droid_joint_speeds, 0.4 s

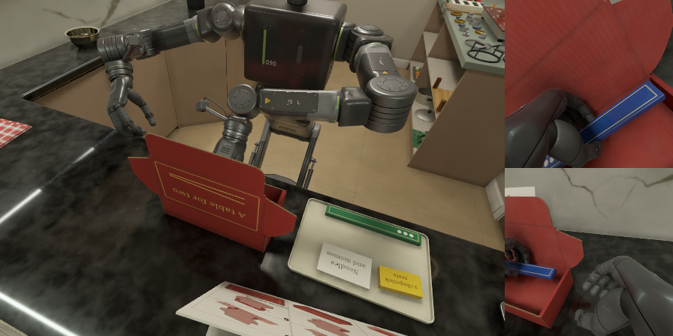R joints 34 68 -21 113 86 -57 44, 468 -256 174, 0 64 -76, 100 1 0, 30, tips 15 25 124, 22 69 125, 4 69 125, -12 70 121, -28 72 109. L joints 93 17 -96 97 46 -78 87, 542 -8 107, 11 0 -99, -99 0 -11, 28, tips 15 -25 124, 21 -68 125, 4 -68 125, -13 -67 122, -28 -64 109. Torso joints 292. Base. Camera 919 213 621, -67 -24 -71, -37 93 4

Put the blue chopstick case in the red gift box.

[0.01, 0.00, 0.00, 0.00, 0.00, -0.01, 0.00, 0.69, 0.000, 0.000, 0.000, 0.000, 0.000, 0.000, 0.000, 0.000, 0.000, 0.000, 0.000, 0.000, 0.000, 0.000, 0.000, -0.20, -0.03, -0.22, 0.03, -0.45, 0.09, 0.29, 0.86, 0.000, 0.000, 0.000, 0.000, 0.000, 0.000, 0.000, 0.000, 0.000, 0.000, 0.000, 0.000, 0.000, 0.000, 0.000, -0.003, 0.000, 0.000, 0.000]
